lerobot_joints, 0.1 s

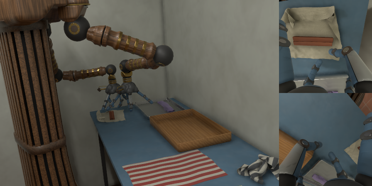R joints 40 70 -116 121 58 -81 27, 474 -81 140, 0 -1 -100, 48 88 -1, 37, tips 0 -28 179, 146 0 157, 0 28 179, -146 0 157. L joints 68 41 -101 106 39 -94 -34, 570 240 69, 3 -1 -100, -27 96 -1, 37, tips 0 28 179, 146 0 158, 0 -28 179, -140 0 163. Torso joints 512. Base. Camera -579 -1548 725, 59 76 -26, 77 -63 -8
{"right_j1.pos": 40.1, "right_j2.pos": 69.8, "right_j3.pos": -116.1, "right_j4.pos": 120.7, "right_j5.pos": 58.4, "right_j6.pos": -80.5, "right_j7.pos": 26.8, "right_grip.pos": 19, "right_thumb_x.pos": 0.0, "right_thumb_y.pos": -28.4, "right_thumb_z.pos": 178.9, "right_index_x.pos": 146.4, "right_index_y.pos": 0.1, "right_index_z.pos": 157.2, "right_middle_x.pos": -0.1, "right_middle_y.pos": 28.2, "right_middle_z.pos": 179.1, "right_ring_x.pos": -146.1, "right_ring_y.pos": 0.0, "right_ring_z.pos": 157.3, "left_j1.pos": 67.7, "left_j2.pos": 41.0, "left_j3.pos": -100.7, "left_j4.pos": 106.0, "left_j5.pos": 39.4, "left_j6.pos": -93.5, "left_j7.pos": -33.6, "left_grip.pos": 19, "left_thumb_x.pos": 0.0, "left_thumb_y.pos": 28.3, "left_thumb_z.pos": 179.0, "left_index_x.pos": 145.6, "left_index_y.pos": -0.2, "left_index_z.pos": 157.9, "left_middle_x.pos": 0.2, "left_middle_y.pos": -28.2, "left_middle_z.pos": 178.6, "left_ring_x.pos": -140.0, "left_ring_y.pos": 0.3, "left_ring_z.pos": 162.9, "t1.pos": 512.4, "forward.pos": 0.0, "left.pos": 0.0, "turn_left.pos": 0.0}

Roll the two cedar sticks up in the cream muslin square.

{"right_j1.pos": 35.4, "right_j2.pos": 68.1, "right_j3.pos": -114.6, "right_j4.pos": 116.5, "right_j5.pos": 58.0, "right_j6.pos": -80.0, "right_j7.pos": 28.0, "right_grip.pos": 19, "right_thumb_x.pos": 0.0, "right_thumb_y.pos": -28.5, "right_thumb_z.pos": 178.9, "right_index_x.pos": 146.4, "right_index_y.pos": 0.1, "right_index_z.pos": 157.4, "right_middle_x.pos": -0.1, "right_middle_y.pos": 28.4, "right_middle_z.pos": 179.3, "right_ring_x.pos": -146.8, "right_ring_y.pos": 0.0, "right_ring_z.pos": 157.4, "left_j1.pos": 66.4, "left_j2.pos": 43.2, "left_j3.pos": -100.9, "left_j4.pos": 104.7, "left_j5.pos": 41.3, "left_j6.pos": -91.4, "left_j7.pos": -40.2, "left_grip.pos": 19, "left_thumb_x.pos": 0.0, "left_thumb_y.pos": 28.6, "left_thumb_z.pos": 179.1, "left_index_x.pos": 146.1, "left_index_y.pos": -0.2, "left_index_z.pos": 157.0, "left_middle_x.pos": 0.2, "left_middle_y.pos": -28.3, "left_middle_z.pos": 179.3, "left_ring_x.pos": -145.0, "left_ring_y.pos": 0.3, "left_ring_z.pos": 158.9, "t1.pos": 511.8, "forward.pos": 0.0, "left.pos": 0.2, "turn_left.pos": 0.0}
